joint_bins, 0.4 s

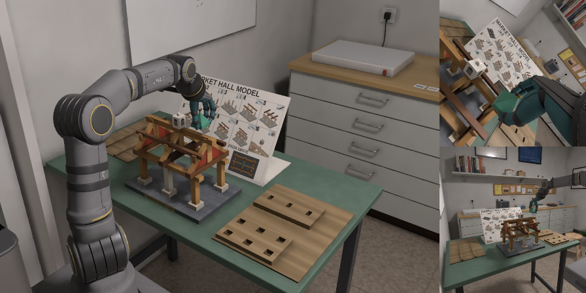R joints -69 10 -60 91 7 47 3, 524 122 278, 1 0 -100, 99 10 1, 33, tips 13 16 105, 18 62 106, 3 62 106. Torso joints 507. Base. Camera -317 -604 803, 69 55 -48, 62 -79 0

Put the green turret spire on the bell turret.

137 166 140 78 139 156 158 58 128 128 128 128 128 128 128 128 128 128 128 128 128
